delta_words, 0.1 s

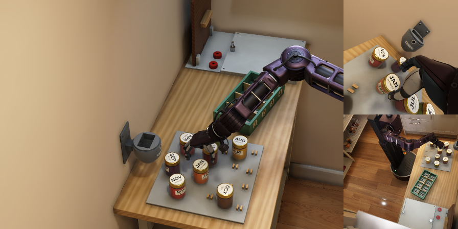R 33 1306 1264, 0 100 0, -96 0 29, 64, tips 13 1 105, 19 78 105, 5 78 105, -8 34 55, -18 32 50. Base. Camera 1417, -3 66 75, 100 4 0

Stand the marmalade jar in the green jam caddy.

R right 1 down 8 close 3t500503500i500498500m500499500r500500500l500500501 B500500500
